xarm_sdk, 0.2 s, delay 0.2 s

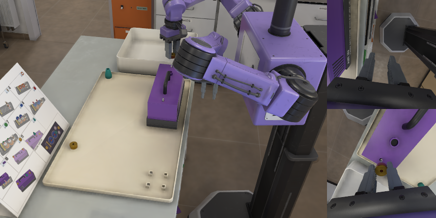R 358 -282 1045, 0 0 -100, 84 55 0, 27. L 227 -88 978, 0 0 -100, -98 18 0, 31. Base. Camera 459 975 1742, -5 -79 -62, -100 4 2
right.set_servo_cartesian([358.1, -282.0, 1044.5, -180.0, -0.2, 123.2])
right.set_gripper_position(241)
left.set_servo_cartesian([227.3, -87.8, 977.6, 179.9, 0.1, -100.5])
left.set_gripper_position(283)
base.move(0.0, 0.0, 0.0)

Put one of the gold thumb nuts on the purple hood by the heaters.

right.set_servo_cartesian([357.4, -282.8, 1011.4, -180.0, -0.2, 123.2])
right.set_gripper_position(7)
left.set_servo_cartesian([227.2, -87.8, 977.6, 179.9, 0.1, -100.5])
